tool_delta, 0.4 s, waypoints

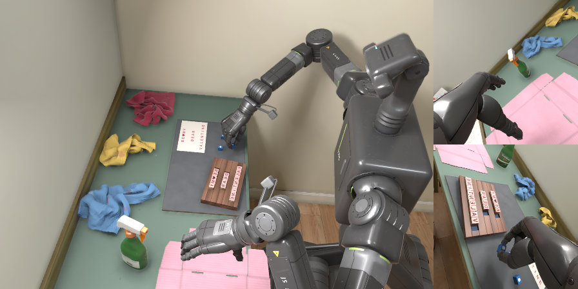R 135 942 967, 1 100 1, -81 1 -59, 5, tips 15 32 124, 16 59 126, 7 45 63, -10 41 57, -22 41 51. L 52 738 411, 0 100 0, 98 0 -22, 96, tips 15 12 123, 21 -106 124, 4 -106 125, -13 -107 122, -28 -104 102. Base. Camera 1014, 6 70 71, 100 -8 0

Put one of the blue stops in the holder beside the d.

R546548500500500560495t502513496i502487496m500500499r499502499l500500500 L500500500 B500501500
